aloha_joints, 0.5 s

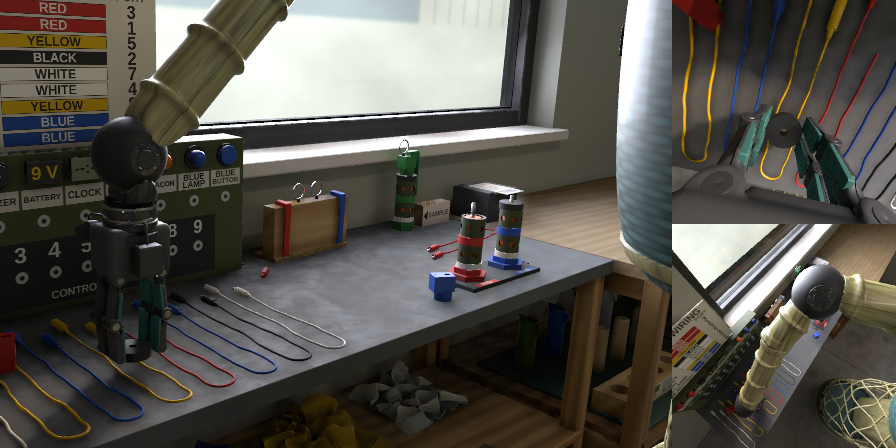R joints 101 -8 42 82 -66 -43 87, 697 202 44, 0 0 -100, -20 -98 -1, 42. Torso joints 845. Base. Camera 5 784 423, 54 -80 -24, -82 -57 5
[1.760, -0.144, 0.725, 1.440, -1.154, -0.757, 1.522, 0.38, 0.845, 0.000, 0.000, 0.000]

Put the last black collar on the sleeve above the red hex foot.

[1.882, 0.006, 0.665, 1.694, -1.226, -0.671, 1.572, 0.29, 0.846, 0.000, 0.000, 0.000]
